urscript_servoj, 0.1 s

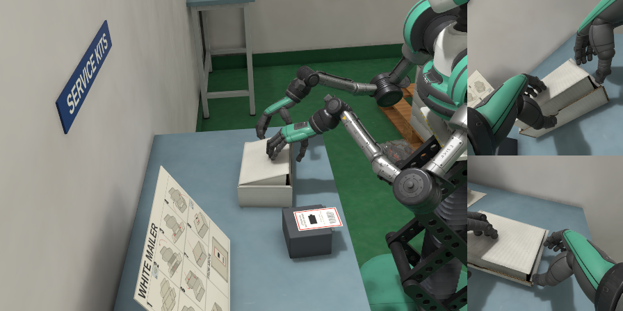R joints 19 21 -16 109 26 -74 42, 524 -127 936, 5 44 -90, 99 -16 -3, 70, tips 15 4 124, 20 88 125, 4 89 125, -13 89 121, -28 91 108. L joints 44 26 -61 112 5 -80 60, 498 3 953, 25 -3 -97, -96 10 -25, 69, tips 15 -8 125, 21 -91 125, 4 -93 125, -13 -86 122, -28 -87 109. Torso joints 319. Base. Camera 594 1316 1830, 4 -83 -55, -100 0 -7
servoj([0.3273, 0.3750, -0.2802, 1.9058, 0.4554, -1.2885, 0.7334]) # right
rq_move(69) # right
set_thumb([0.015, 0.004, 0.124]) # right
set_index([0.020, 0.088, 0.125]) # right
set_middle([0.004, 0.089, 0.125]) # right
set_ring([-0.013, 0.089, 0.121]) # right
set_little([-0.028, 0.091, 0.108]) # right
servoj([0.7614, 0.4501, -1.0637, 1.9554, 0.0843, -1.3941, 1.0481]) # left
rq_move(73) # left
set_thumb([0.015, -0.008, 0.125]) # left
set_index([0.021, -0.091, 0.125]) # left
set_middle([0.004, -0.093, 0.125]) # left
set_ring([-0.013, -0.086, 0.122]) # left
set_little([-0.028, -0.087, 0.109]) # left
set_torso([0.319])
set_base([0.000, 0.000, 0.0000])

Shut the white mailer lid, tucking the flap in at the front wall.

servoj([0.3230, 0.3683, -0.2941, 1.8831, 0.4407, -1.2769, 0.7331]) # right
rq_move(109) # right
set_thumb([0.014, 0.009, 0.124]) # right
set_index([0.020, 0.086, 0.126]) # right
set_ring([-0.012, 0.090, 0.121]) # right
set_little([-0.027, 0.091, 0.108]) # right
servoj([0.7585, 0.4452, -1.0561, 1.9539, 0.1350, -1.4325, 1.0267]) # left
rq_move(52) # left
set_thumb([0.015, -0.001, 0.125]) # left
set_index([0.021, -0.094, 0.125]) # left
set_middle([0.004, -0.096, 0.125]) # left
set_ring([-0.013, -0.093, 0.122]) # left
set_little([-0.027, -0.091, 0.108]) # left
set_base([0.000, 0.000, -0.0001])
